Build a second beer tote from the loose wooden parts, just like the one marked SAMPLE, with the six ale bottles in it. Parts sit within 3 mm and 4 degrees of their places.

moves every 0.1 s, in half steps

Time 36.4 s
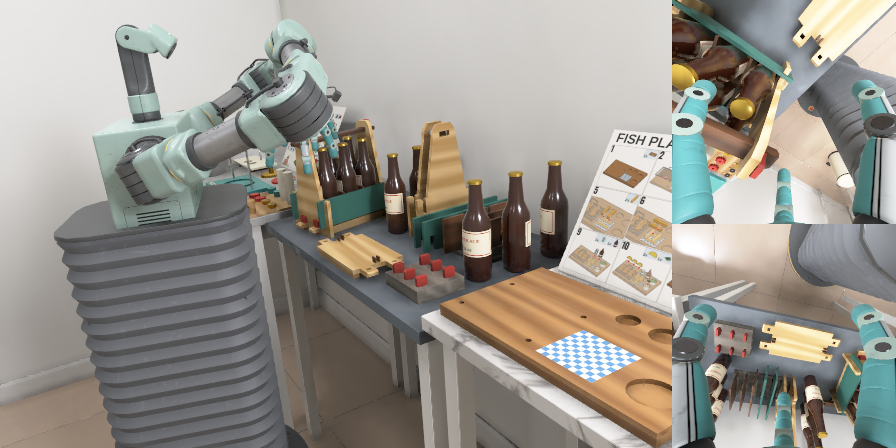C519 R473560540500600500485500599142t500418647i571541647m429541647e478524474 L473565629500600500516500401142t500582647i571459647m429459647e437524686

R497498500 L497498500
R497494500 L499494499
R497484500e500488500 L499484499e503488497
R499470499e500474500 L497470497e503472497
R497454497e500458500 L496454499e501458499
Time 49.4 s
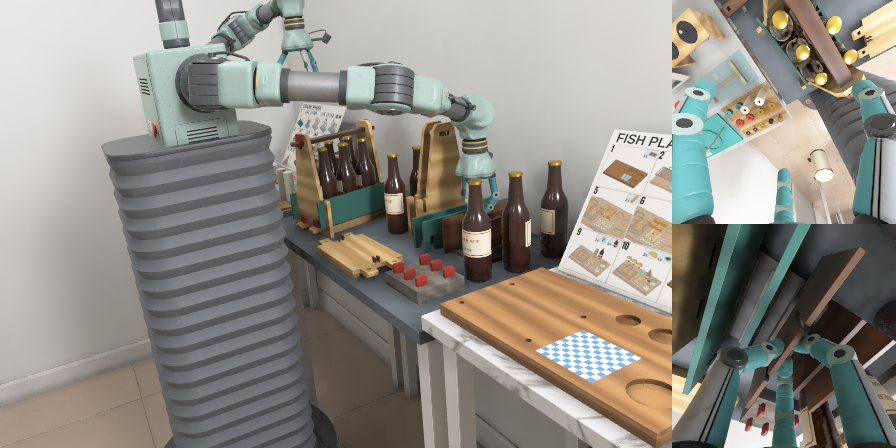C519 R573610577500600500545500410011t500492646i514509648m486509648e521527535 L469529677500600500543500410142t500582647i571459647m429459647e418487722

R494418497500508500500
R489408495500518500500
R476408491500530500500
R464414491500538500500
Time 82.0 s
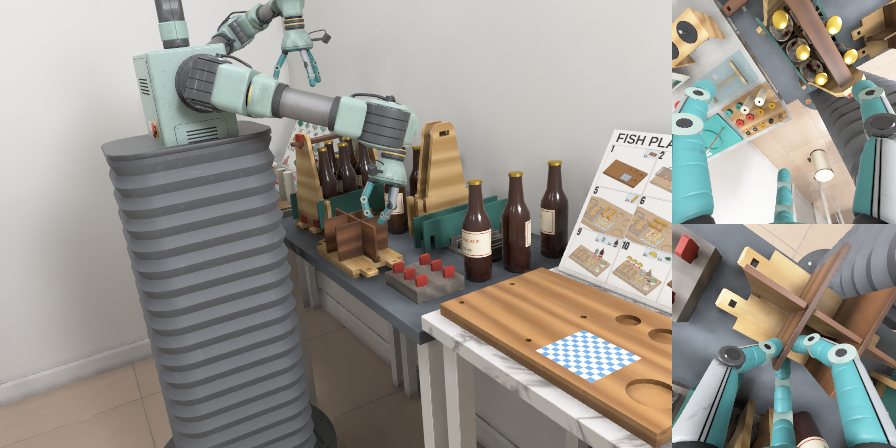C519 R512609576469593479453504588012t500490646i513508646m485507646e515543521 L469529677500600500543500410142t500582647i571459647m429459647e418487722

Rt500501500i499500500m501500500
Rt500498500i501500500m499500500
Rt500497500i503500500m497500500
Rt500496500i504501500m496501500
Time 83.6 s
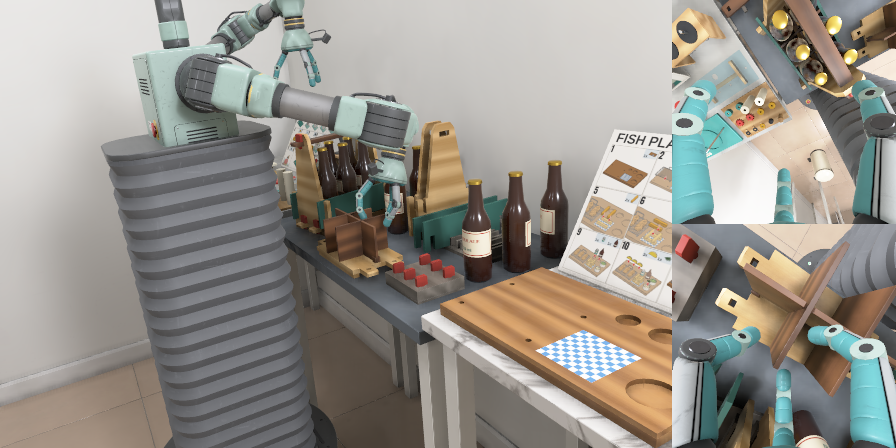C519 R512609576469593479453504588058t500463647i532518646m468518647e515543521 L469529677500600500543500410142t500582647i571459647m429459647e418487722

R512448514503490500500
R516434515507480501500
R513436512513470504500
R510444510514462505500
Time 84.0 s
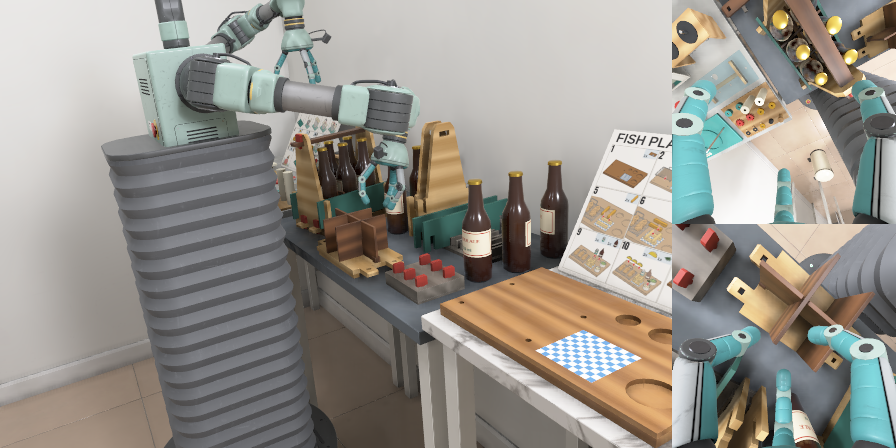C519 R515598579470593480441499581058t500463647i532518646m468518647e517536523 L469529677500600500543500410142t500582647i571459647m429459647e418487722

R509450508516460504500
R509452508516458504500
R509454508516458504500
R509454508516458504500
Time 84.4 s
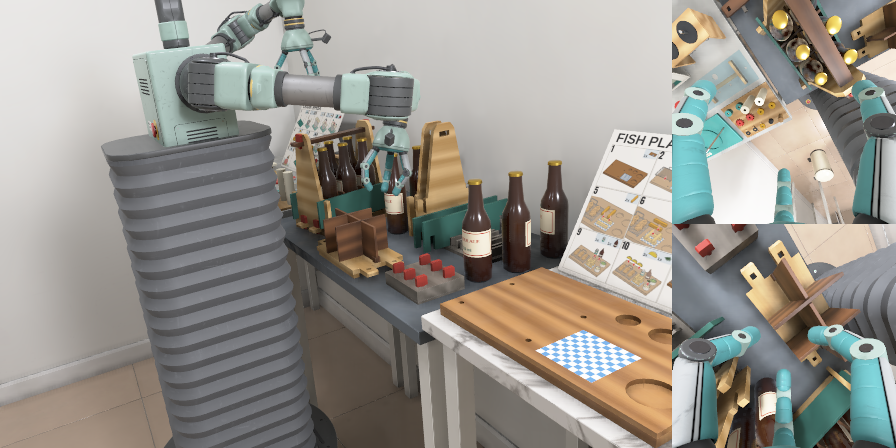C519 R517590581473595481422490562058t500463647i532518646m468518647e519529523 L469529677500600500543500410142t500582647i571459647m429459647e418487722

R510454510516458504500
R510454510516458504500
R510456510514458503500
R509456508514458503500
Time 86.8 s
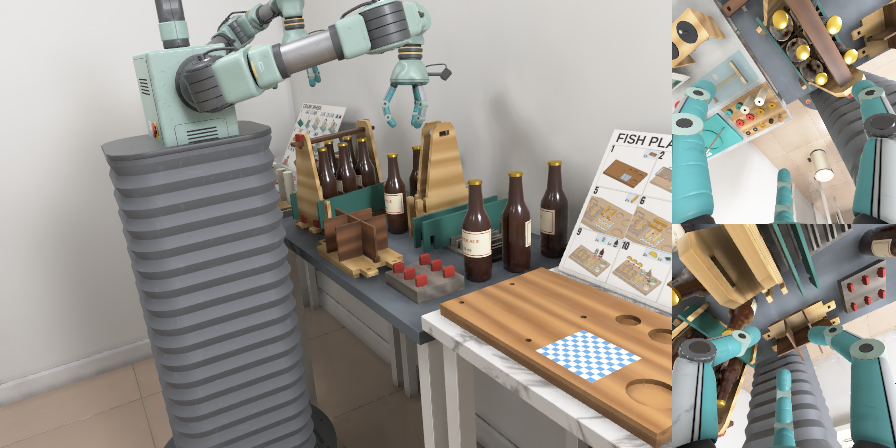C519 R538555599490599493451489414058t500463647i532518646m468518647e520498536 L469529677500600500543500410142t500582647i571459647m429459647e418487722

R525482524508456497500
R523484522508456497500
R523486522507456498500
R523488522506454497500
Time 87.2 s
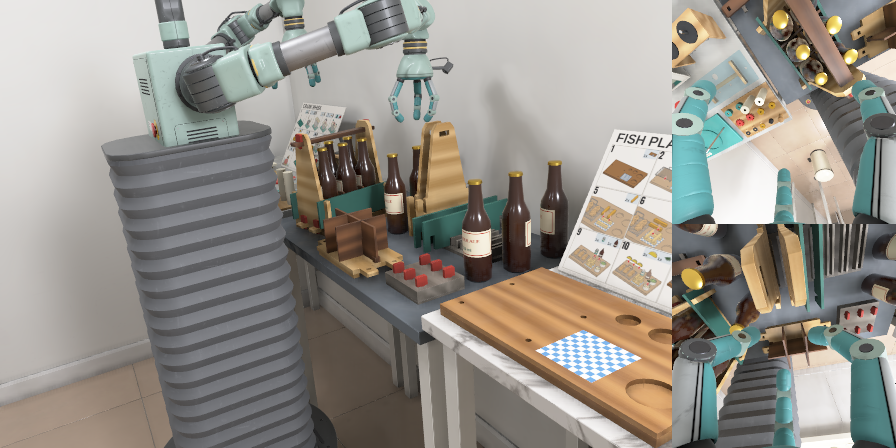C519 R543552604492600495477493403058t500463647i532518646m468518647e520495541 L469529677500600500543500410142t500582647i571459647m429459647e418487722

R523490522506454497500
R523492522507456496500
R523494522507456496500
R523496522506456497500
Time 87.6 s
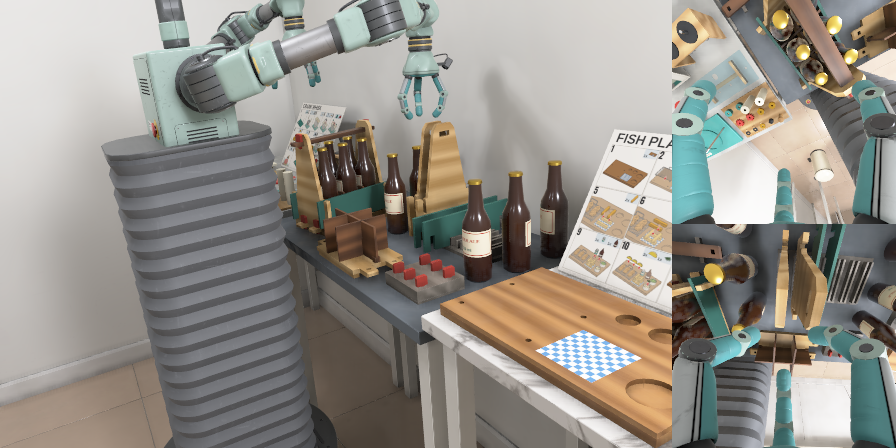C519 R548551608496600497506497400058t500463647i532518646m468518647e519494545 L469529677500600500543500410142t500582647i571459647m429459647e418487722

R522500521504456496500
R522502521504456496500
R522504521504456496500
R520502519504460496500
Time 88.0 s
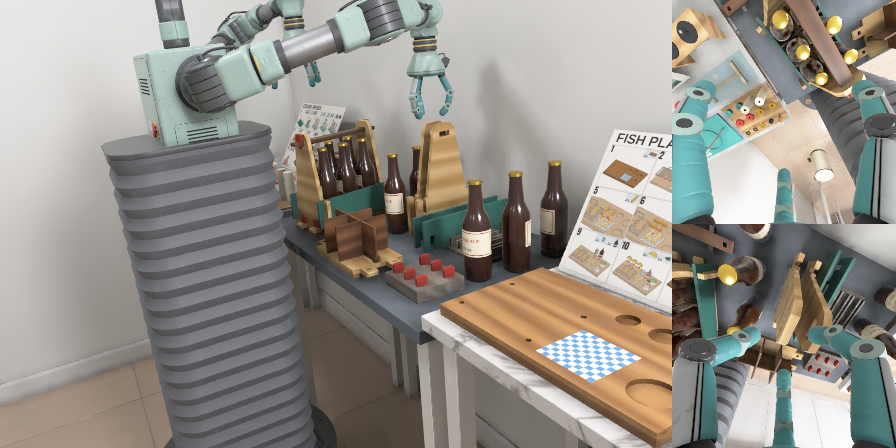C519 R552552613498600499533499406058t500463647i532518646m468518647e519494550 L469529677500600500543500410142t500582647i571459647m429459647e418487722

R516502515504468496500
R510500510503480497500
R506500503501490499500
R500498500
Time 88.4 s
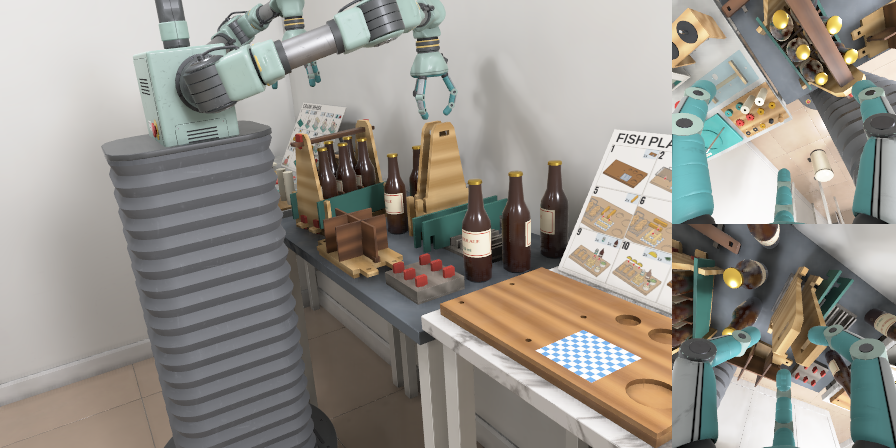C519 R555553615500600500544500410058t500463647i532518646m468518647e519494553 L469529677500600500543500410142t500582647i571459647m429459647e418487722

hold
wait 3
R496496496
hold
hold
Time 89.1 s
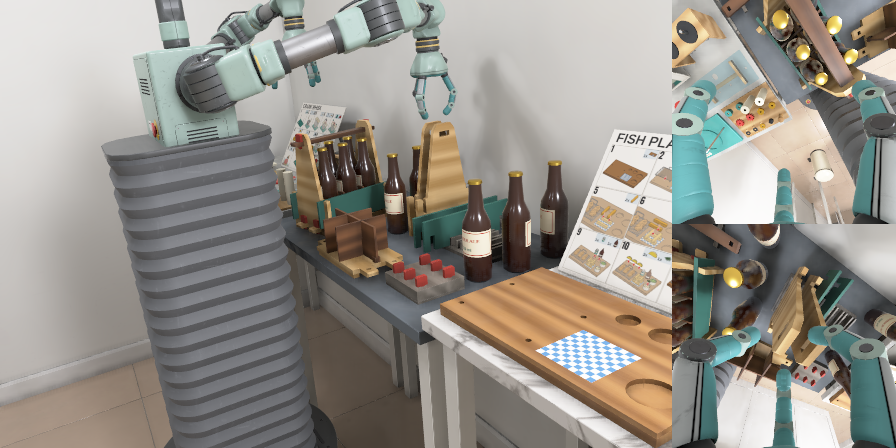C519 R554552615500600500544500410058t500463647i532518646m468518647e519494553 L469529677500600500543500410142t500582647i571459647m429459647e418487722

hold
R498518496
R500538494
R498546496
R499538499
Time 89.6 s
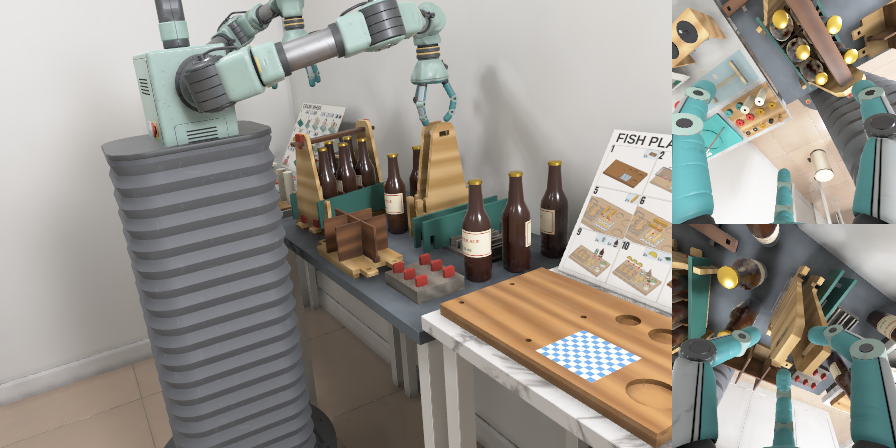C519 R555558614500600500544500410058t500463647i532518646m468518647e520497552 L469529677500600500543500410142t500582647i571459647m429459647e418487722

R496522499
R496510499
hold
hold
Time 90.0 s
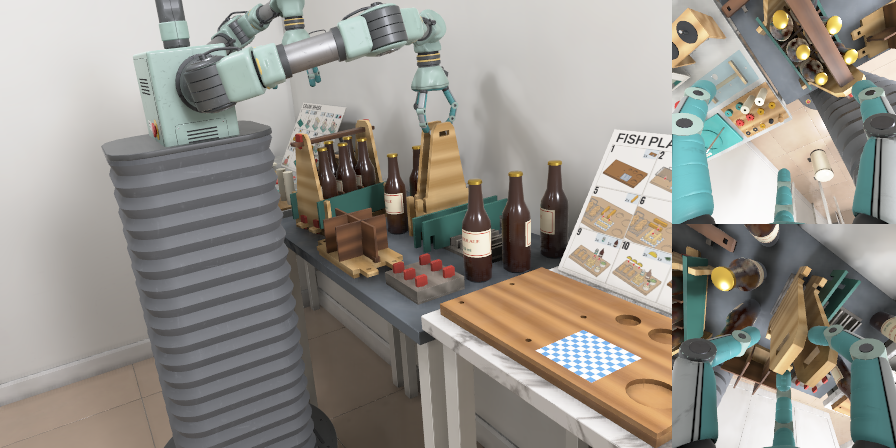C519 R555561615500600500544500410058t500463647i532518646m468518647e520499552 L469529677500600500543500410142t500582647i571459647m429459647e418487722

hold
Rt500511500i491495500m509495500
Rt500513502i490494501m511494501
Rt500516500i490494501m511494500
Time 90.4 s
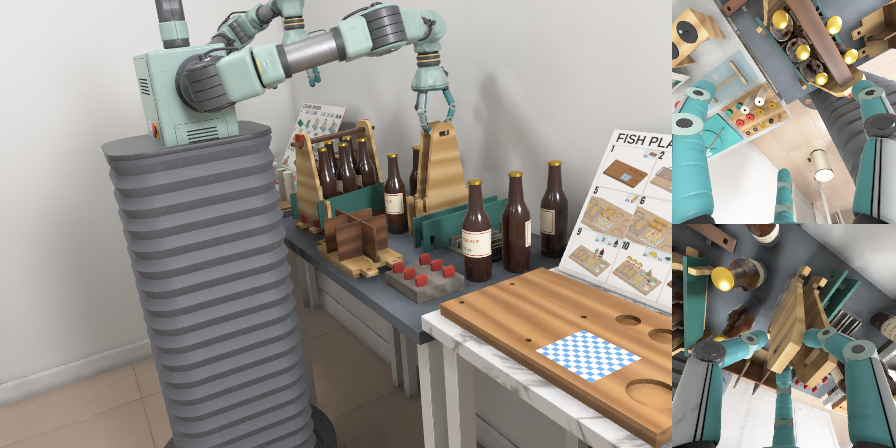C519 R554561615500600500544500410040t500474648i525514647m475514647e520499552 L469529677500600500543500410142t500582647i571459647m429459647e418487722

Rt500518497i492495500m509495499
Rt500521494m505497499
Rt500520494
Rt500520493i497498500m502498500
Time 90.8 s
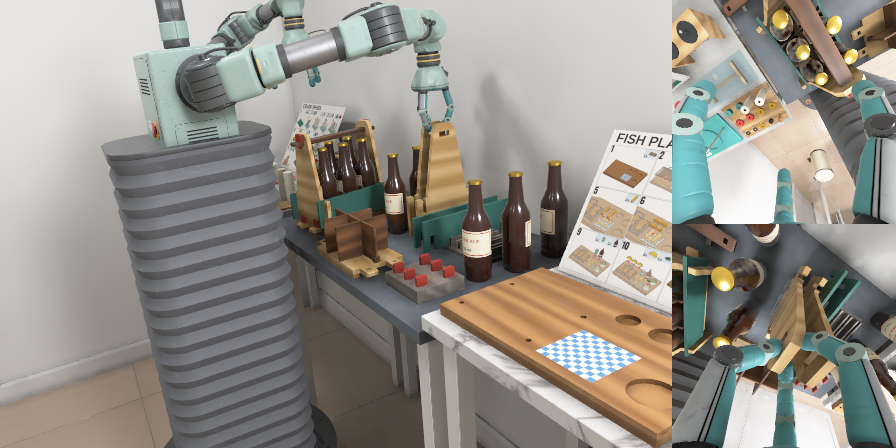C519 R554561615500600500544500410023t500490646i520513647m481513647e520499552 L469529677500600500543500410142t500582647i571459647m429459647e418487722

Rt500520491i496495498m503494499
Rt500521489i494490497m504489498
Rt500520489i493484495m505483497
Ri492479493m507479495
Ri490478491m509478492
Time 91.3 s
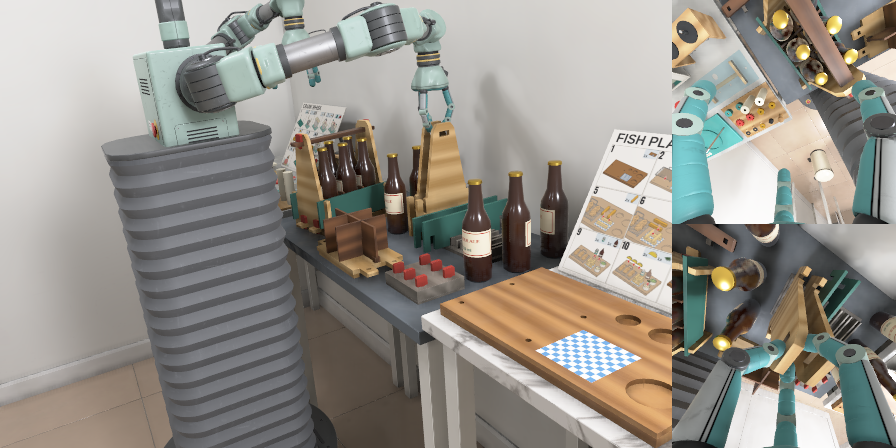C519 R554561615500600500544500410021t500493647i519515648m481515648e520499552 L469529677500600500543500410142t500582647i571459647m429459647e418487722

hold
R497494497
R497472497
R497442497
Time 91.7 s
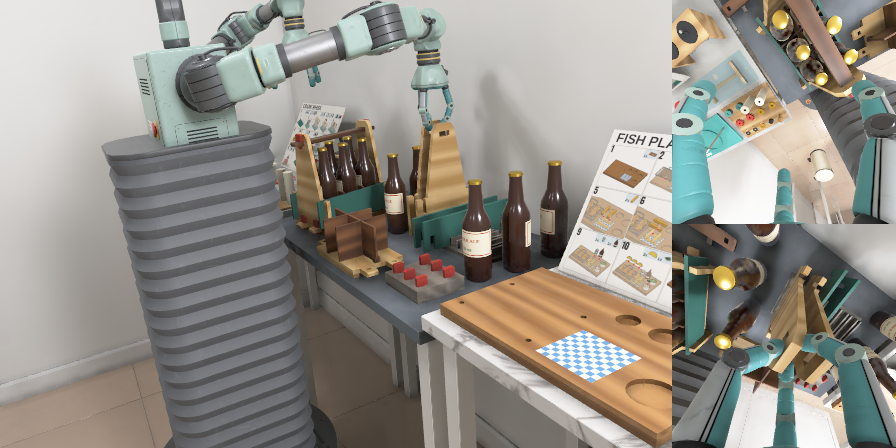C519 R554559614500600500544500410020t500492647i519514647m481514648e520498552 L469529677500600500543500410142t500582647i571459647m429459647e418487722

R490412499
R477396498
R463384492e483442498
R452378487e480438489
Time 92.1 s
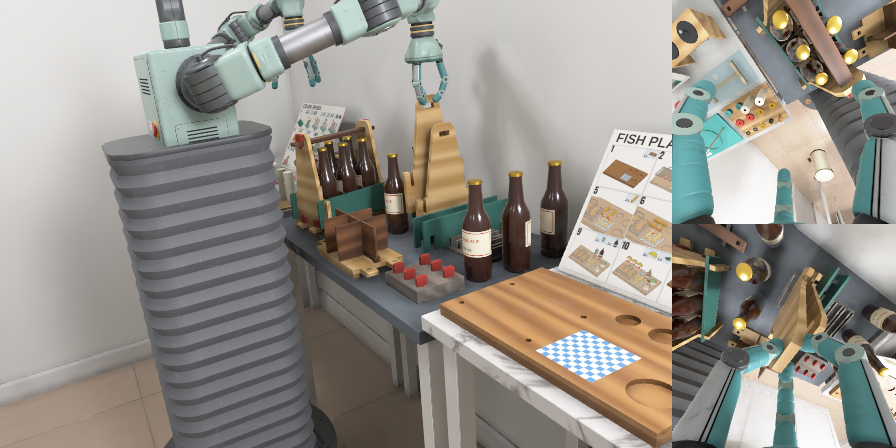C519 R551540614500600500544500410020t500492648i518514647m481514648e517488552 L469529677500600500543500410142t500582647i571459647m429459647e418487722

R444378477e477434481
R440380473e471430478
R433384469e468430475
R424390469
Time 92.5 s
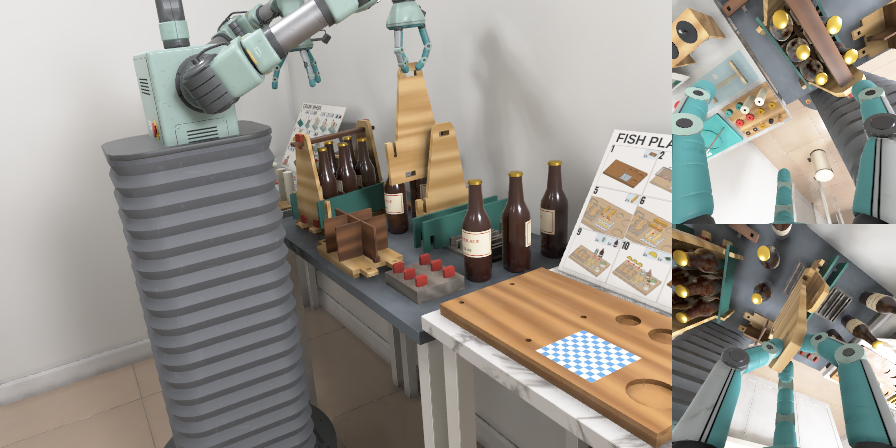C519 R540519610500600500544500410020t500492648i518514647m481513648e513476546 L469529677500600500543500410142t500582647i571459647m429459647e418487722

R413400472
R402412478
R387430488
R377450498
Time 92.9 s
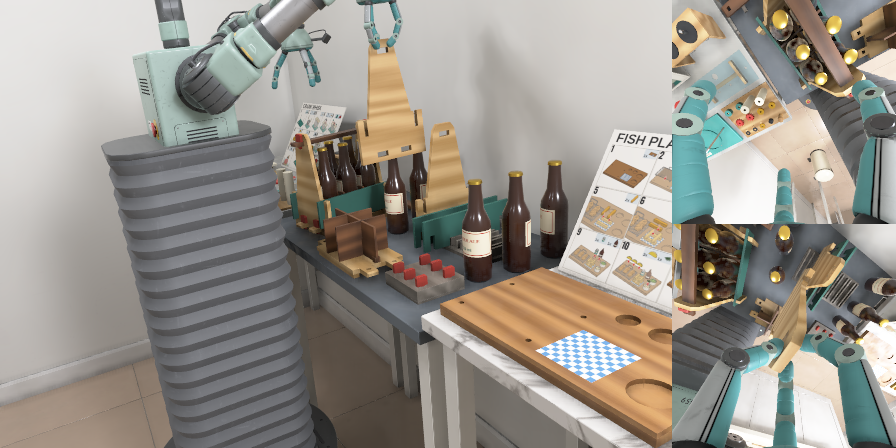C519 R521505606501600500544500410020t500492648i518514647m481513648e507465540 L469529677500600500543500410142t500582647i571459647m429459647e418487722

R374478510499502501500
R376508520
R389544524
R403576523
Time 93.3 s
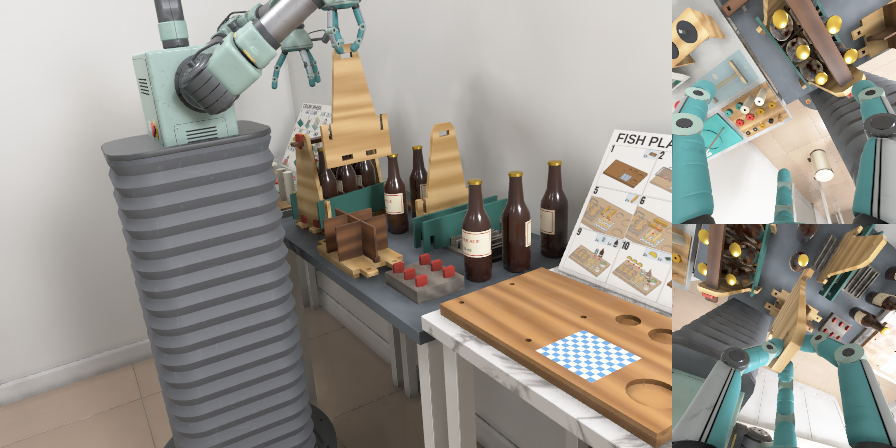C519 R502506610501600500544500410020t500492648i518514647m481513648e506464542 L469529677500600500543500410142t500582647i571459647m429459647e418487722

R420598517
R431610511
R438614507
R441616504
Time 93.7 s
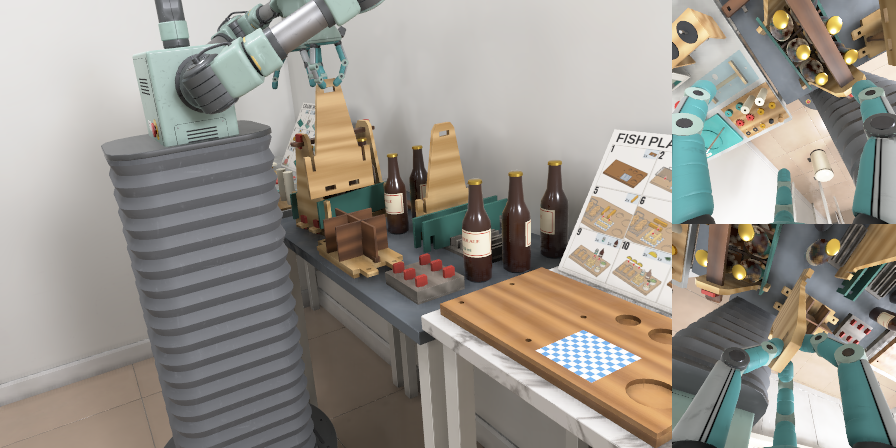C519 R488529613500600500544499410020t500492648i518513647m481513648e513476548 L469529677500600500543500410142t500582647i571459647m429459647e418487722

R444616504
R449614504e528586540
R465598502
R480578498
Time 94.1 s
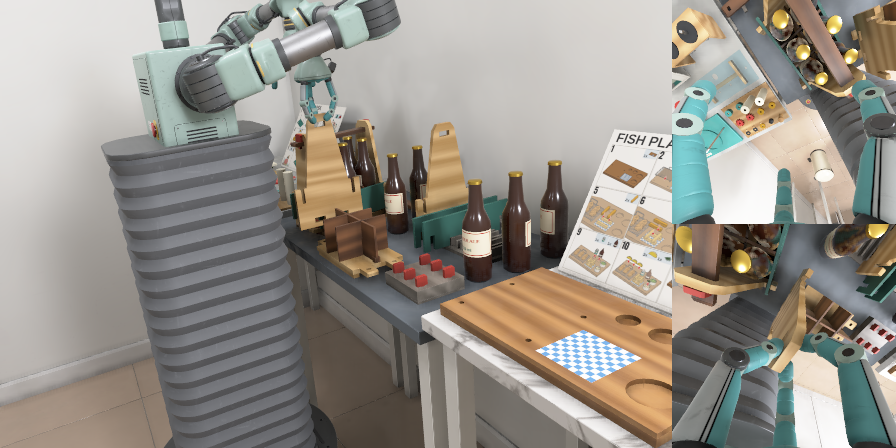C519 R480549614500600500544500410020t500492648i518513647m481513648e518490555 L469529677500600500543500410142t500582647i571459647m429459647e418487722

R493544496
R496518496
hold
hold
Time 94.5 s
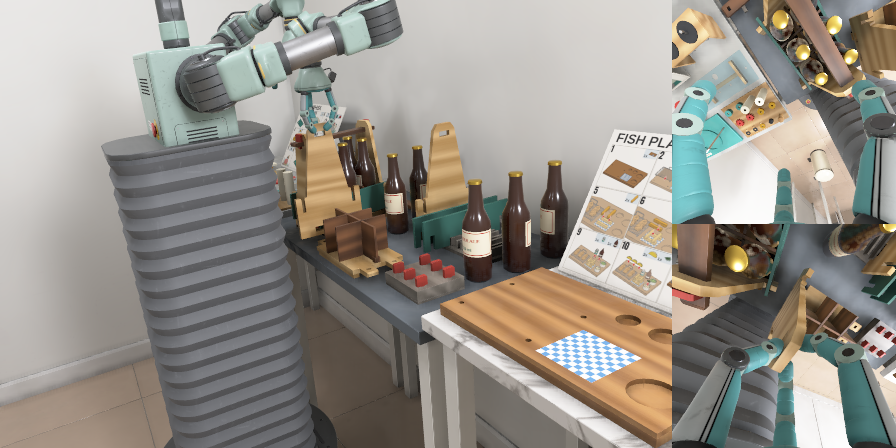C519 R480553614500600500544500410020t500492648i518513647m481513648e519495556 L469529677500600500543500410142t500582647i571459647m429459647e418487722

hold
R500506494506500503500
R501516493510500504500
R503532491509500505500
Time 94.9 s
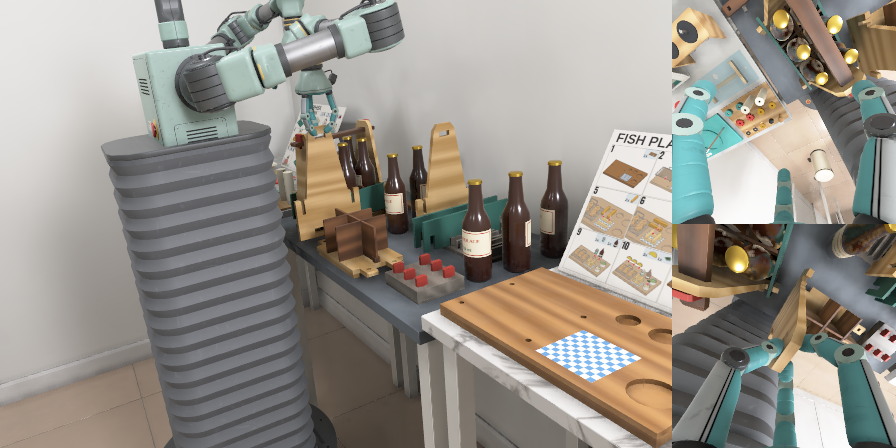C519 R480556614498600503544504410020t500492648i518513647m482513648e519497554 L469529677500600500543500410142t500582647i571459647m429459647e418487722

R503538491
R501538493501500501500
R500528494
R498516493
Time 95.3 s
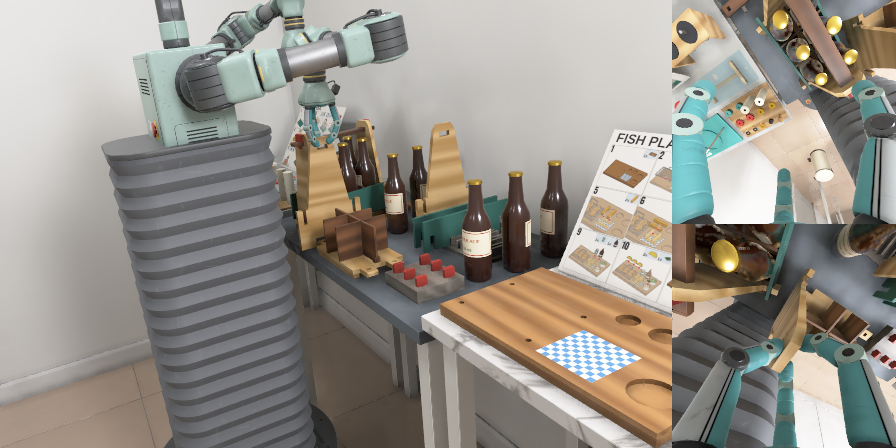C519 R480562613497600505544505410020t500492648i518513647m482513648e521503552 L469529677500600500543500410142t500582647i571459647m429459647e418487722

R501506490
R504498487499500499500
R505496486
R505496483499500499500
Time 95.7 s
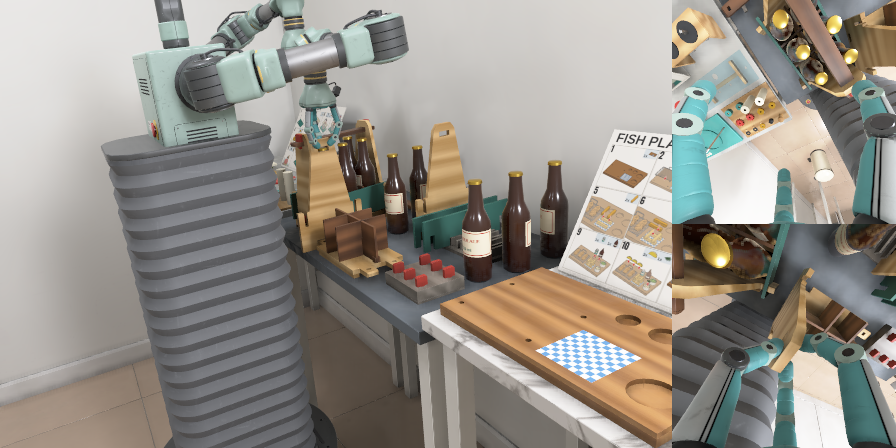C519 R481563611497600504544505410019t500492648i518513647m482513648e521503550 L469529677500600500543500410142t500582647i571459647m429459647e418487722

R505496483499500499500
R505496483
R505496483
R505496480
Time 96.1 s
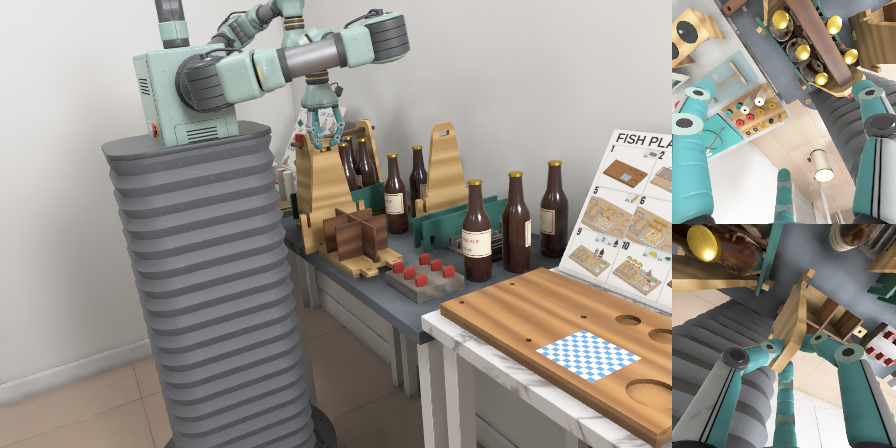C519 R483563608498600503544504410019t500492648i518513647m482513648e521503548 L469529677500600500543500410142t500582647i571459647m429459647e418487722

R505498480499500499500
R507496481
R505496483
R505494486497500500500
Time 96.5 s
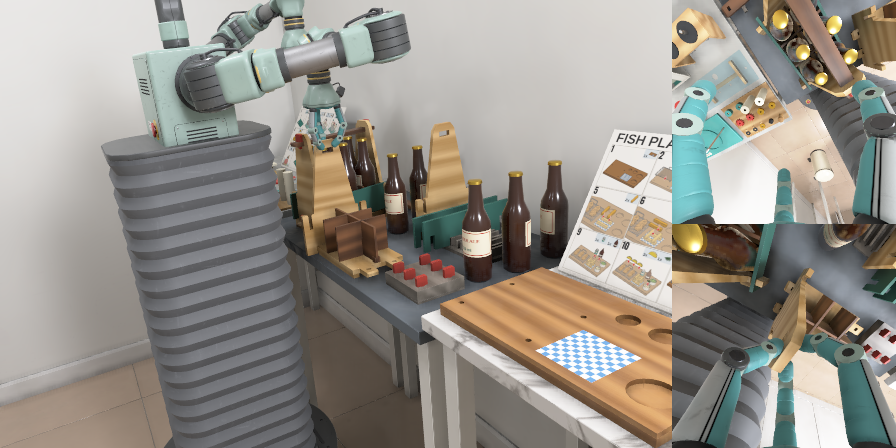C519 R484563605498600503544503410019t500492648i518513647m482513648e521503544 L469529677500600500543500410142t500582647i571459647m429459647e418487722

R504494487496500499500
hold
R500496494
hold
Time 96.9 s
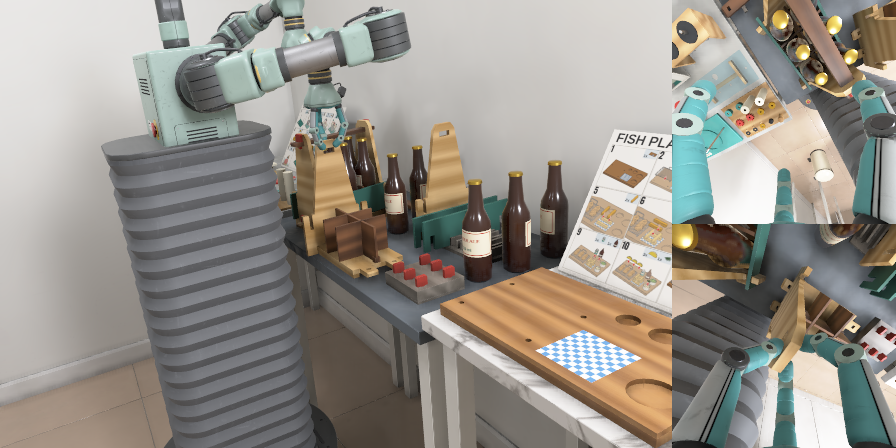C519 R485563604499600501544502410019t500492648i518513647m482513648e521502543 L469529677500600500543500410142t500582647i571459647m429459647e418487722

R498498496
hold
hold
R497498497
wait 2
R497500497500500500500t500512494i500498500m500499499
Rt500499500i499500500m500500501
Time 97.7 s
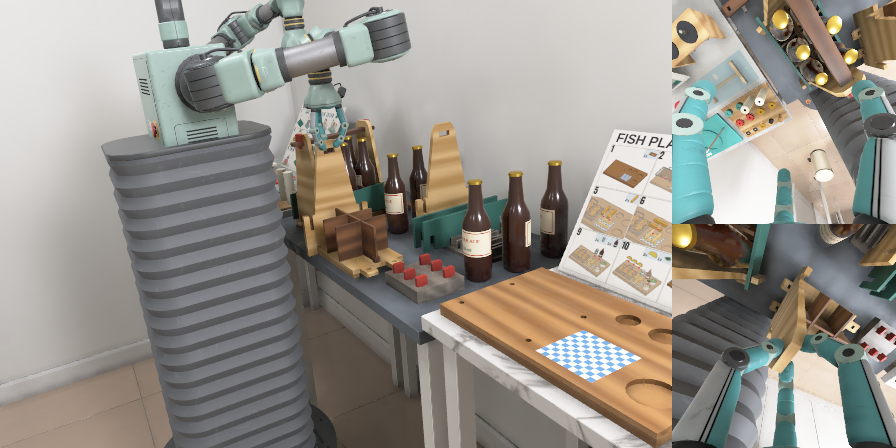C519 R485563604499600501544502410021t500492648i518515647m482515648e521502543 L469529677500600500543500410142t500582647i571459647m429459647e418487722

Rt500498500i501500500m499500500
Rt500496500i502499500m497499500
R500494494t500497500i504500500m496500500
R501484493t500489499i508503499m492502499
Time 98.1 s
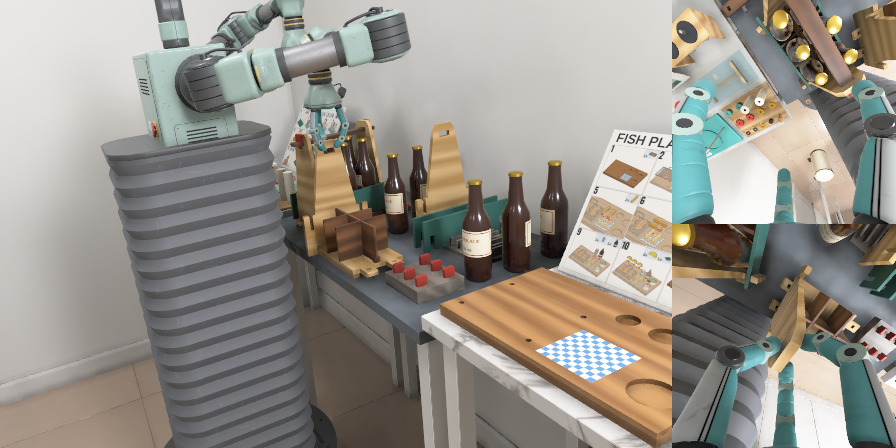C519 R485563603499600501544502410027t500487648i520515647m479515648e521502543 L469529677500600500543500410142t500582647i571459647m429459647e418487722

R508460494t500478498i515506499m487505499
R520440497t500477499i517507500m485507499
R554440499i511504500m491504499
R586456500t500494500i503501500m498501500
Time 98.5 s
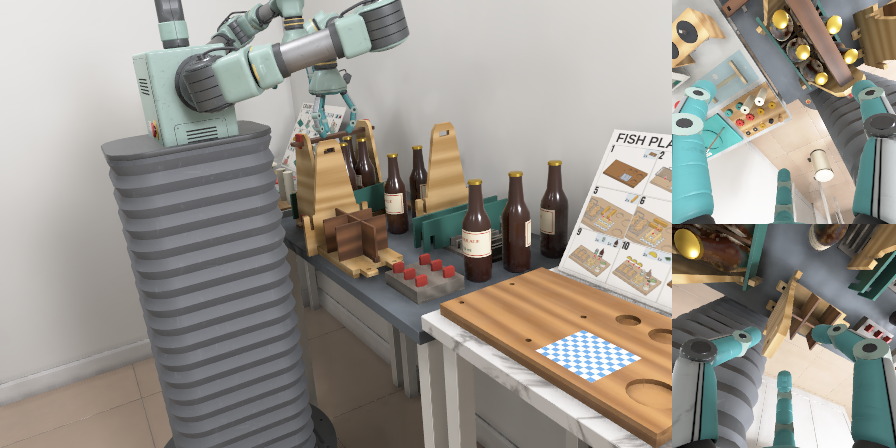C519 R491554603499600501544502410063t500463647i536521647m465521647e520496539 L469529677500600500543500410142t500582647i571459647m429459647e418487722

R610476500i498498500m502498500
R619490500i496497500
R620496502i497498500
R619498503500500497500
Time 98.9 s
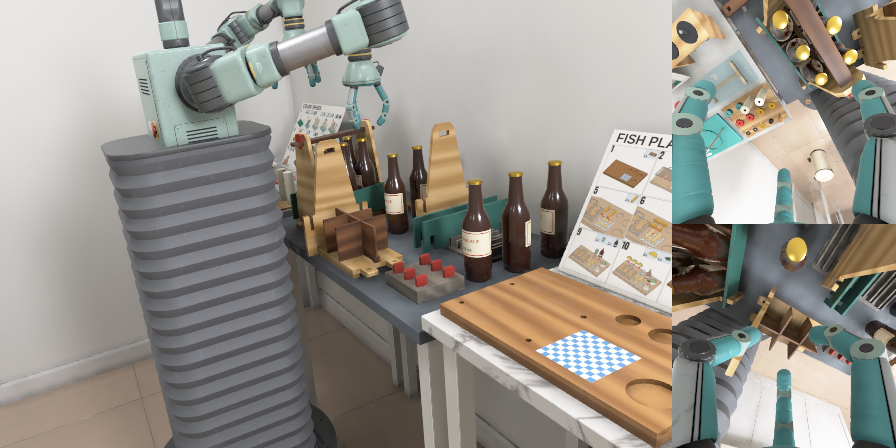C519 R513552604498600501544502410059t500463647i533519647m468519647e519494533 L469529677500600500543500410142t500582647i571459647m429459647e418487722

R619498503
R618496505
R618494505
R618492505498498496500
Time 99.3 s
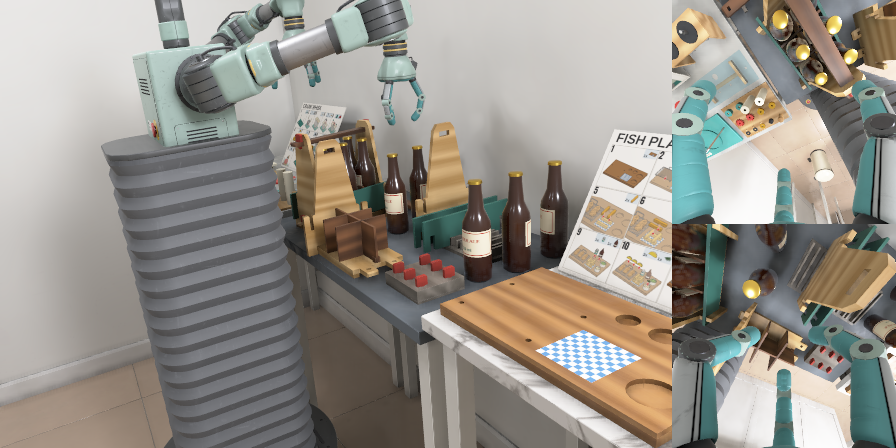C519 R535552605498600501544502410058t500463647i532519647m468519647e519493535 L469529677500600500543500410142t500582647i571459647m429459647e418487722

R619494503
R613496503
R598500502
R574504501
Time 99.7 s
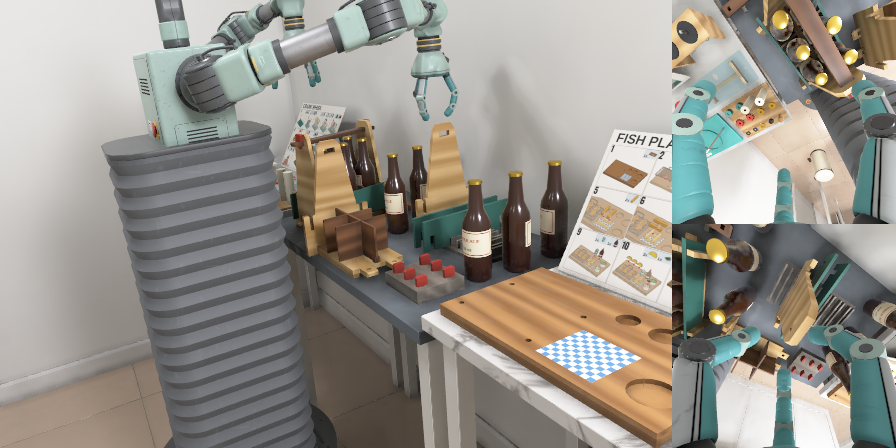C519 R555552605499600500544501410058t500463647i532519647m468519647e519493543 L469529677500600500543500410142t500582647i571459647m429459647e418487722

R542504499
hold
R501498499
hold
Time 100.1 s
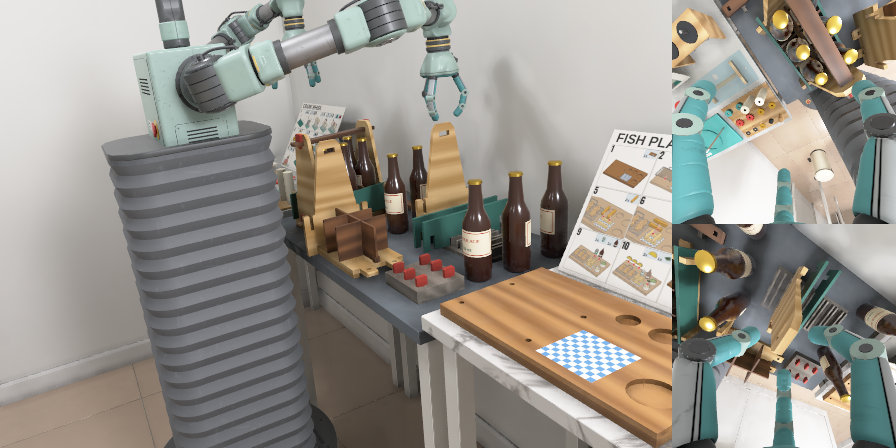C519 R559552605500600500545500411058t500463647i532519647m468519647e519494546 L469529677500600500543500410142t500582647i571459647m429459647e418487722

hold
hold
hold
hold
R497500500
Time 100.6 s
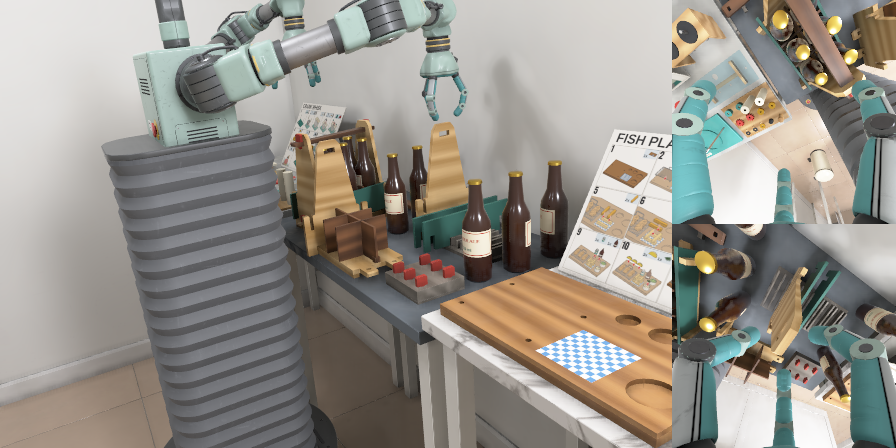C519 R559553605500600500545500410058t500463647i532519647m468519647e519494546 L469529677500600500543500410142t500582647i571459647m429459647e418487722

hold
hold
hold
R497516494
R497534494
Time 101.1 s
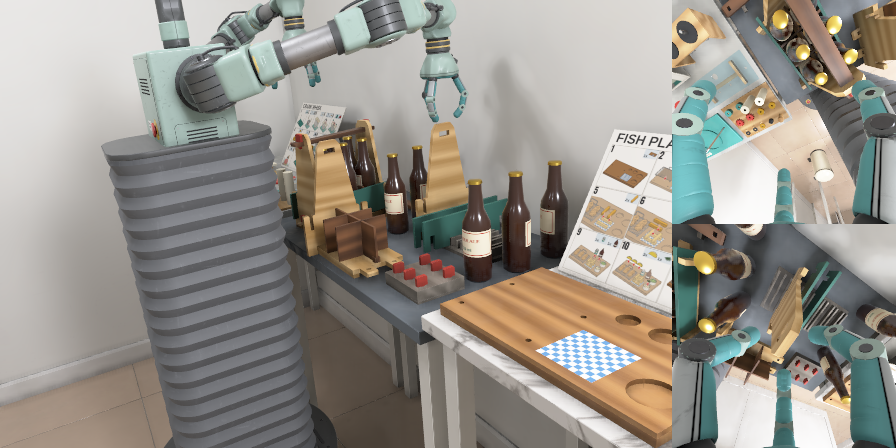C519 R559554605500600500545500410058t500463647i532519647m468519647e519494546 L469529677500600500543500410142t500582647i571459647m429459647e418487722

R496544496
R497536500
R496522499
R496508499
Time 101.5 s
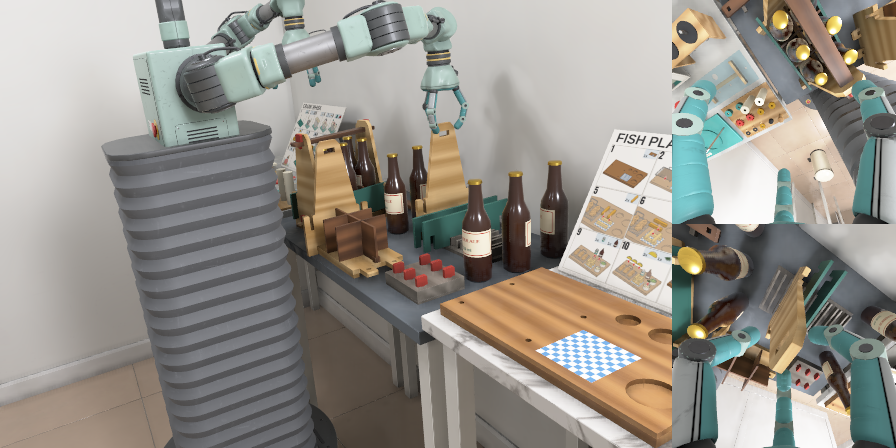C519 R559561605500600500545500410058t500463647i532519647m468519647e520499545 L469529677500600500543500410142t500582647i571459647m429459647e418487722

R496500499
hold
hold
Rt500511500i491495500m509495500
Rt500513503i490494501m511494501
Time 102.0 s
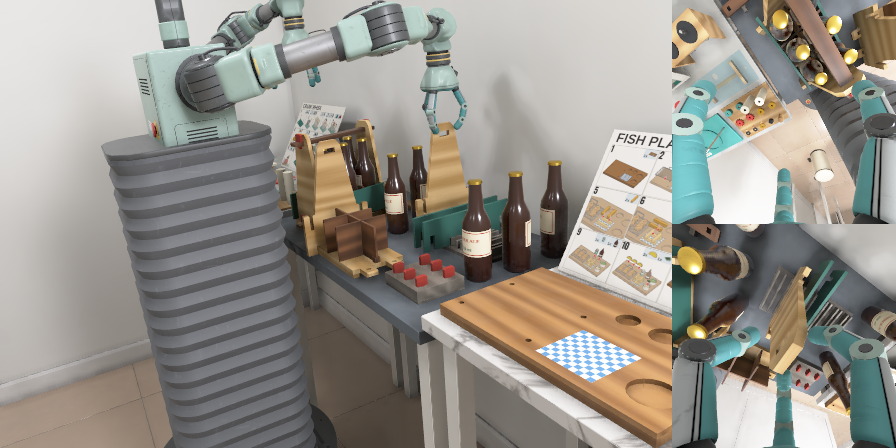C519 R559561605500600500545500410055t500465647i531518647m469518647e520499545 L469529677500600500543500410142t500582647i571459647m429459647e418487722

Rt500516500i489494500m511494500
Rt500519497i491495499m508495499
Rt500522494i494497499m505497499
Rt500520494
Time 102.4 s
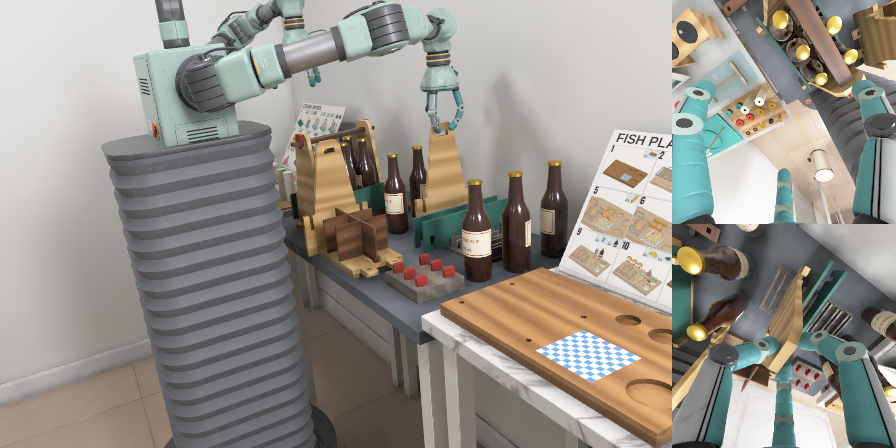C519 R559561605500600500545500410025t500485646i520512647m480512647e520499545 L469529677500600500543500410142t500582647i571459647m429459647e418487722

Rt500520492i498498500m503498500
Rt500522489i497493499m504494499
Rt500521488i496488498m505489498
Ri495482496m506483495
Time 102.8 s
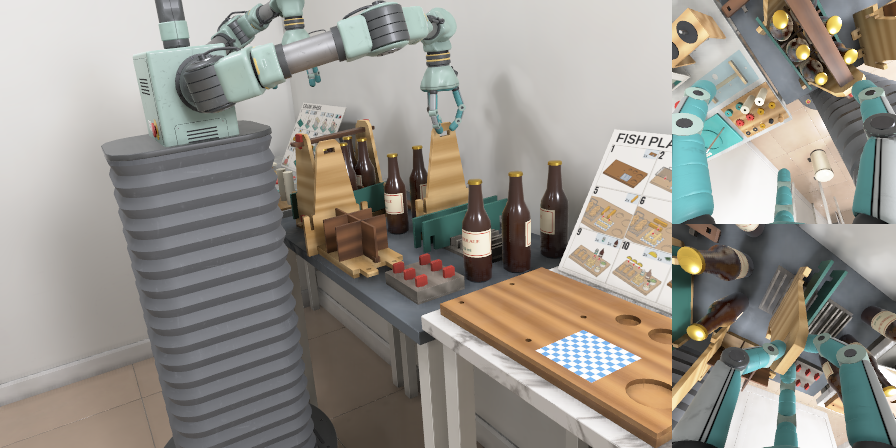C519 R559561605500600500545500410021t500494646i519516648m481516648e520499545 L469529677500600500543500410142t500582647i571459647m429459647e418487722

Ri493479494m508479493
Ri491478493m510478491
hold
R497494497
R497474497
